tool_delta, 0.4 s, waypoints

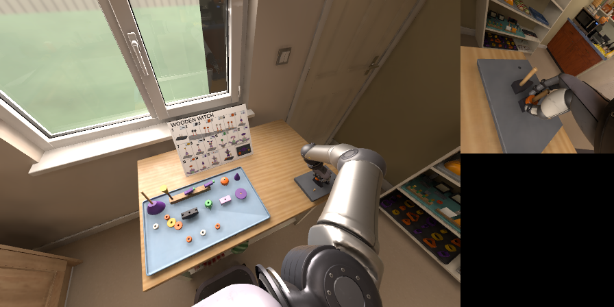R 446 664 422, 11 98 16, 80 0 -60, 16, tips 13 24 104, 20 51 105, 5 54 105, -9 34 50. Base. Head -23 49. Camera 719, 0 75 66, 100 0 0

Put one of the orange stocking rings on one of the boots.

R500500502500502500486t501503499i500498500m500500500r500500500 B500500499 E500500
